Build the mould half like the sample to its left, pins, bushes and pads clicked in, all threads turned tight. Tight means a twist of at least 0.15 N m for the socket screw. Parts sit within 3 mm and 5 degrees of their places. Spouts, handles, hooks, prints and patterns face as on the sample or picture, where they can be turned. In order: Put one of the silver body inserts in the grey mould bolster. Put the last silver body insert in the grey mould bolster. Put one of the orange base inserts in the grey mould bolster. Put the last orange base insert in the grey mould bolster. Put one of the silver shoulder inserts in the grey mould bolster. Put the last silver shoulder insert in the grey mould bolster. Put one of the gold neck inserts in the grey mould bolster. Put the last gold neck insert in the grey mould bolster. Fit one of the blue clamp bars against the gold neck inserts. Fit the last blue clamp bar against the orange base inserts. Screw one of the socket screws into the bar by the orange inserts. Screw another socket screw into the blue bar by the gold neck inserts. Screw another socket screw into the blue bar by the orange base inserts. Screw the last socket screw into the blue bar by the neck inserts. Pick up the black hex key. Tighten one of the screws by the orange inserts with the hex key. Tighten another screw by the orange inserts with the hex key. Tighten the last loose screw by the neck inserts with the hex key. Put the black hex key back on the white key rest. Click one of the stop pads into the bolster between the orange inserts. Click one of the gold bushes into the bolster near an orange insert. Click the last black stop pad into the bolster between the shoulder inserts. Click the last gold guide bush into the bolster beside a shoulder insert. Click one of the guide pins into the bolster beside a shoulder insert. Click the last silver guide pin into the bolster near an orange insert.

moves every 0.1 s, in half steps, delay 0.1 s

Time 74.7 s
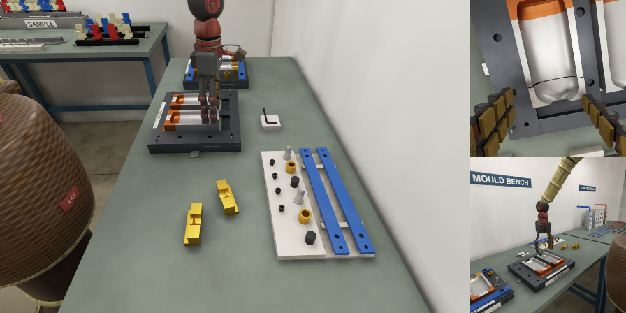C542 R484597410500600500524500597093e422448378

R512496418500594500500
R514496414498598500500
R514496414498600500500
R514498414498600500500
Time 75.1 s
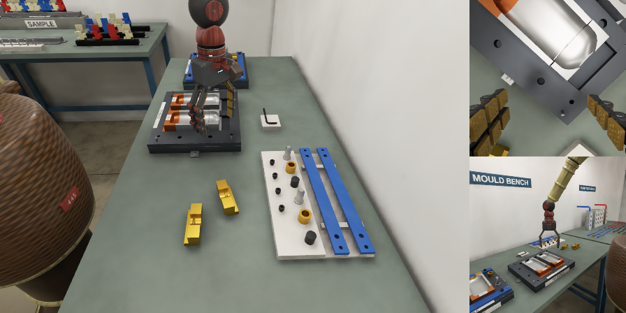C542 R487597393500600501580500560105e424446370

R514498414498600500500
R514496414498598500500
R514496414498598498500
R514496414498600498500
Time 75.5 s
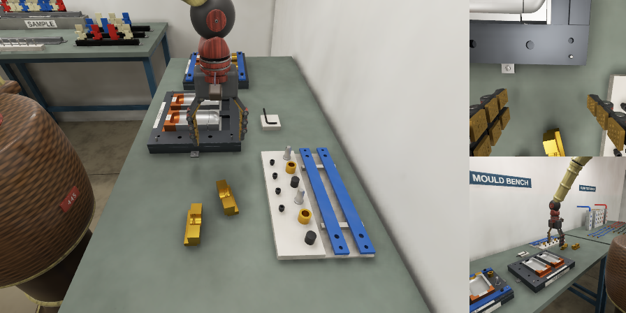C542 R490597378500600501600500502105e425446363

R514496414498600500500
R516496414500600500500
R516498416500598500500
R514500420498592500500
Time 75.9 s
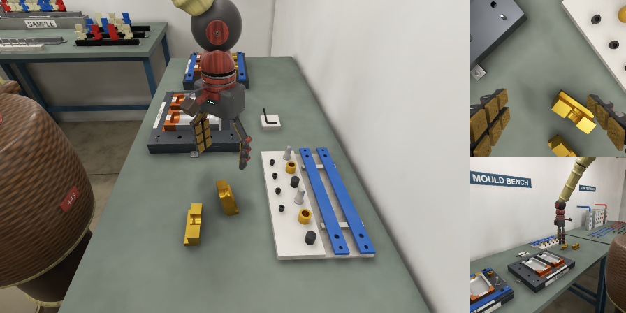C542 R493597358500600501571501430105e427446352

R510508432498578500500
R506518446498562500500
R502522466498540500500
R502516482498520500500
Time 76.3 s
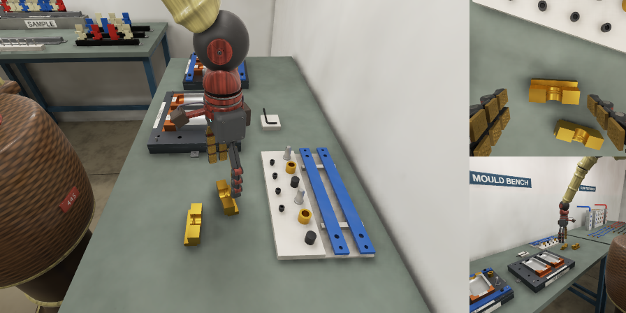C542 R495600347500600501532501405105e430449346

R500506492
hold
R496498498500500498500
hold
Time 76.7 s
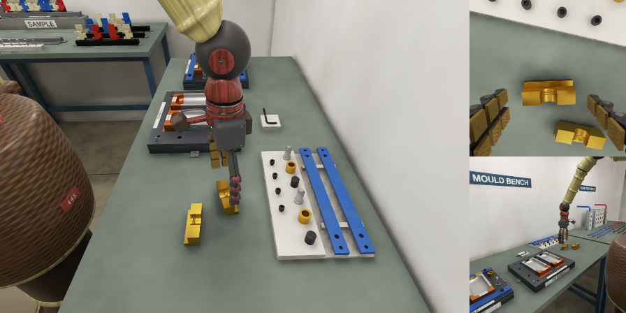C542 R496602346500600500530500404105e430449346

hold
hold
R498502498
R496510498
R494524496
